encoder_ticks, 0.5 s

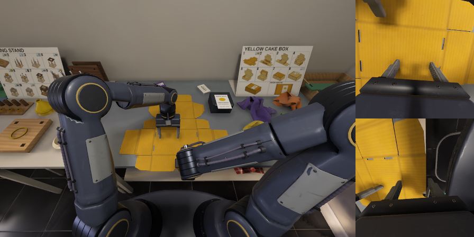R joints -25 21 34 138 -58 49 13, 268 -36 23, 34 -1 -94, -94 -1 -34, 70. L joints -23 41 1 92 -13 69 34, 416 44 17, -26 0 -97, 0 100 0, 80. Torso joints 383. Base. Head 0 50. Camera 48 0 592, 64 0 -77, 0 -100 0
1762,2289,2439,3619,1387,2600,2199,70,1784,2519,2059,3095,1899,2837,2432,80,383,0,0,2048,2047,2617

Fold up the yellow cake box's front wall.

1796,2271,2446,3579,1437,2618,2109,60,1787,2526,2057,3098,1896,2826,2432,80,382,0,0,2048,2047,2617
